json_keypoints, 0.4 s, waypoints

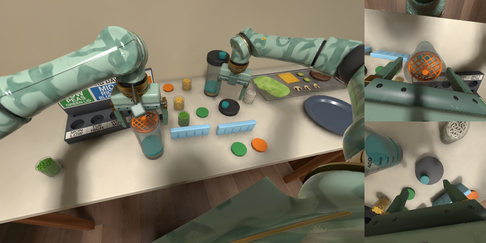R 486 -433 103, 0 -1 -100, -76 -65 1, 88. L 428 -57 183, 0 0 -100, 37 93 0, 110. Base. Head -26 51. Camera 127 -34 530, 56 -28 -78, -44 -90 0
{"right": {"points": [486.3, -431.8, 223.4, 527.4, -397.5, 103.1, 444.9, -467.9, 103.8]}, "left": {"points": [428.2, -56.8, 302.5, 452.0, 3.8, 182.6, 404.1, -117.0, 182.5]}, "base": [0.0, 0.0, 0.000], "head": [-0.454, 0.891]}

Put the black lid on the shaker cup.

{"right": {"points": [480.6, -458.7, 214.6, 519.8, -407.9, 94.1, 440.9, -511.2, 95.0]}, "left": {"points": [429.1, -44.9, 367.4, 452.9, 15.7, 247.4, 404.9, -105.1, 247.3]}, "base": [0.0, -0.1, 0.000]}
